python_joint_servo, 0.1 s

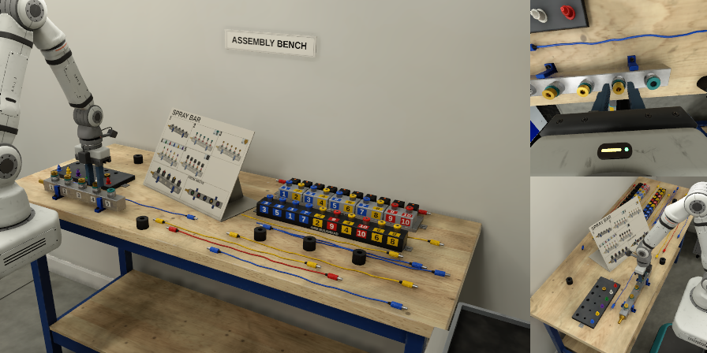R joints -1 19 138 0 24 2, 406 6 86, -1 0 -100, -1 -100 0, 31. Torso joints 547. Base. Camera -716 -1198 741, 82 43 -38, 47 -88 1
arm.servo_j([-0.019, 0.331, 2.400, -0.005, 0.420, 0.038])
arm.gripper.move(0.031)
torso.move(0.547)
base.move(0.000, 0.000, 0.000)

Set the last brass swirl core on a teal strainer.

arm.servo_j([-0.019, 0.311, 2.399, -0.005, 0.439, 0.038])
